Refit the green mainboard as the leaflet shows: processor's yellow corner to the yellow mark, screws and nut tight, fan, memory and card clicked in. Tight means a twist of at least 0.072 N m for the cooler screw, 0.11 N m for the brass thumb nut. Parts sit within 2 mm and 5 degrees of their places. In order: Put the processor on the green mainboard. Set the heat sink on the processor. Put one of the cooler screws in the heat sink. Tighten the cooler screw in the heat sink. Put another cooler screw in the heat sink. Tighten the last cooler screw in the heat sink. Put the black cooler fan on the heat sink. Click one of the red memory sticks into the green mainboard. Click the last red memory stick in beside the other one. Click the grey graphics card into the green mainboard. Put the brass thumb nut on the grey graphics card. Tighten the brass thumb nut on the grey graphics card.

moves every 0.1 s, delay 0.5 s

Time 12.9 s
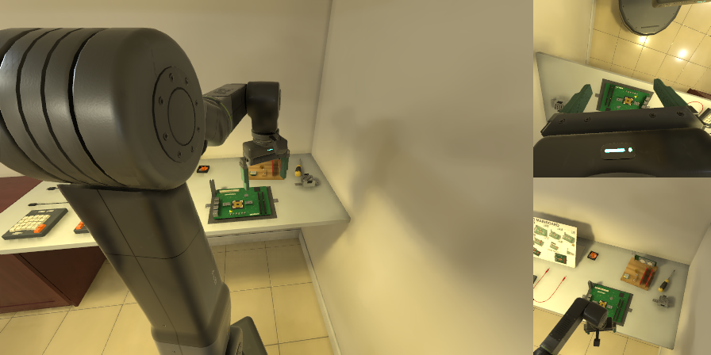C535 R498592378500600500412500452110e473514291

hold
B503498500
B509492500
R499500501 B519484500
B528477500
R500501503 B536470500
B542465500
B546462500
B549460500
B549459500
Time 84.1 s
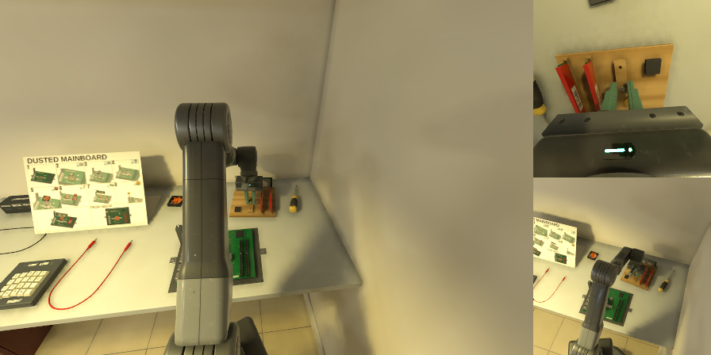C535 R480658428500600500400500499017e468543356

hold
hold
hold
hold
hold
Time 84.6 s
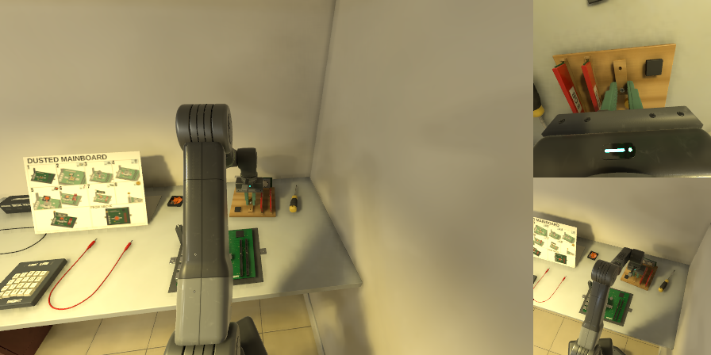C535 R481659428500600500400500499017e468543356

hold
R499491499
R499483498500499500500
R498477492500495500500
R497476484500488500500
R493482469500470500500
R490492455500453500500
R489497452500445500500
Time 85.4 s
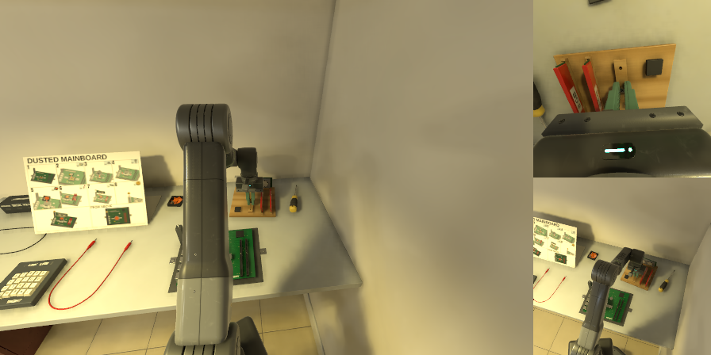C535 R481657428500600500400500499008e468542355

R490499454500443500500
R491500457499443500500
R491499459499443500500
R491499460500442500500
R491499460500442500500
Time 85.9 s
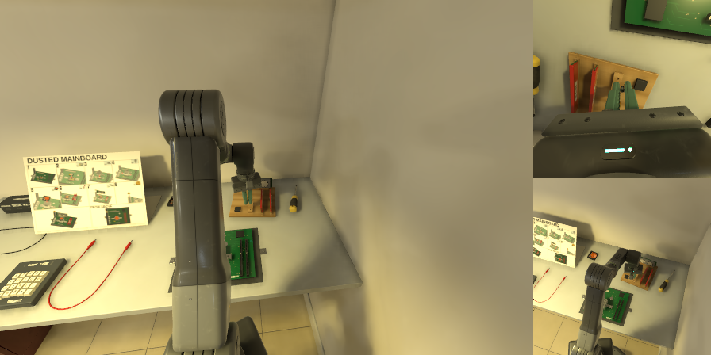C535 R477649413500600500415500448008e467531340

R492499458500443500500
R491499457500443500500
R490500454500443500500
R490502453499446500500
R492507462499460500500
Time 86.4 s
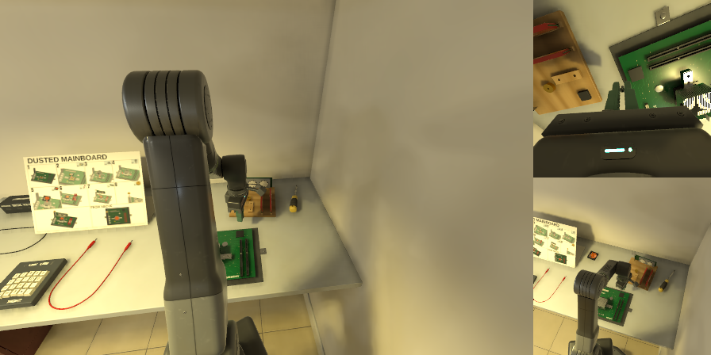C535 R473649391500600500507500400008e465523325

R495510475500476500500
R497508488500489500500
hold
R500500499
hold
